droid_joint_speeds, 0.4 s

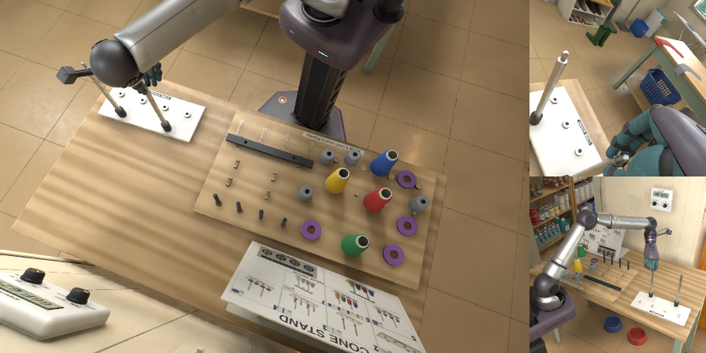R joints -9 51 -30 59 -11 89 114, 601 -158 237, 1 0 -100, -60 -80 0, 7, tips 15 36 124, 22 58 126, 4 57 125, -13 51 122, -28 53 109. Torso joints 754. Base. Camera 764 361 871, -27 -20 -94, -65 76 2

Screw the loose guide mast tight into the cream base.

[-0.17, -0.55, 0.13, 0.91, -0.54, -1.28, -1.04, 0.82, 0.001, -0.017, 0.002, -0.001, 0.016, 0.001, 0.000, 0.015, 0.002, 0.000, 0.015, 0.000, 0.000, 0.011, 0.000, 0.000, 0.000, 0.000, 0.000]
